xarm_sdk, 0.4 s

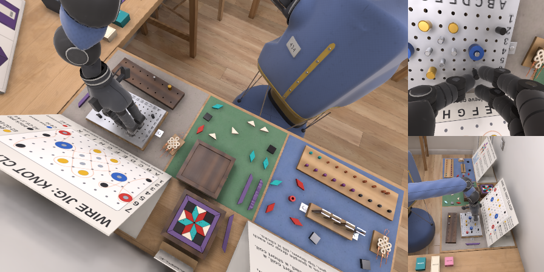R 806 -42 57, 2 25 -97, -53 82 20, 0, tips 0 -13 176, 15 12 178, -15 9 177. Base. Camera 757 255 634, -22 -26 -94, -86 50 6
arm.set_servo_cartesian([805.6, -42.2, 56.8, 168.2, 8.6, -148.8])
arm.set_gripper_position(1)
arm.move_thumb(0.0, -12.6, 176.0)
arm.move_index(15.2, 11.8, 178.3)
arm.move_middle(-15.2, 8.6, 176.9)
base.move(0.0, 0.0, 0.0)

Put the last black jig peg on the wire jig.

arm.set_servo_cartesian([806.0, -41.7, 53.7, 168.2, 8.6, -148.8])
arm.set_gripper_position(0)
arm.move_thumb(0.0, -10.1, 175.1)
arm.move_index(15.2, 8.1, 177.0)
arm.move_middle(-15.2, 8.4, 176.9)
base.move(0.0, -0.1, 0.0)
